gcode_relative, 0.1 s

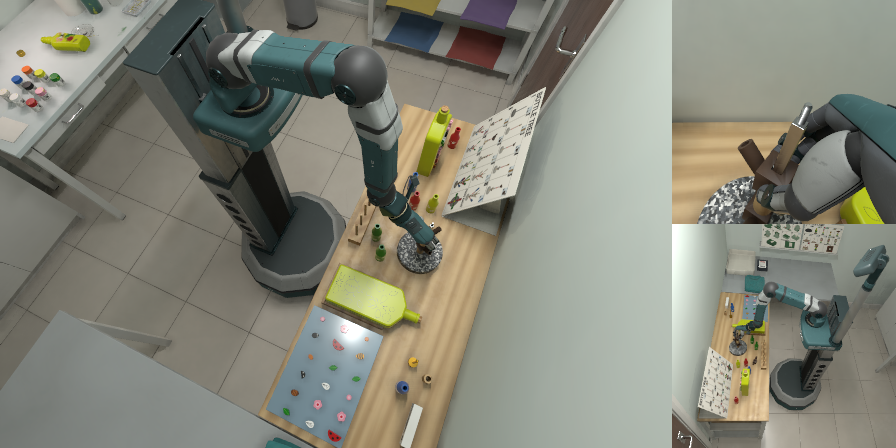R 604 -38 166, 26 33 -91, 81 -58 2, 25, tips 15 26 124, 21 67 125, 4 65 126. Base. Camera 569 -488 1163, -21 34 -91, 91 41 -6

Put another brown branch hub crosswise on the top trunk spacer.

G91 G1 X0.4 Y-0.8 Z-1.8 A0.0 B0.0 C0.0 S10.0
